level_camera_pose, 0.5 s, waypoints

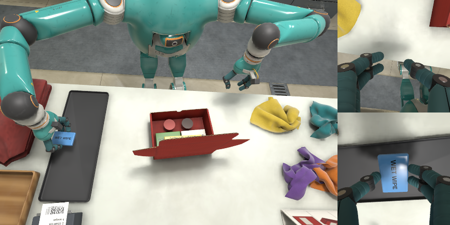R -334 671 211, 0 100 -2, 6 2 100, 45, tips 0 -31 145, 12 32 146, -12 32 146. L 306 606 420, 0 100 -5, -100 0 -10, 34, tips 0 26 145, 12 -25 146, -12 -25 147. Base. Camera 742, 6 90 43, 100 -7 0
R416668303500600498506502600045t500500500i500500500m500500500 L576652355500600495400500490034t500500500i500500500m500500500 B500500500

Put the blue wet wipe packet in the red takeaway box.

R444658307500600499462501593030t500508498i500494499m500495499
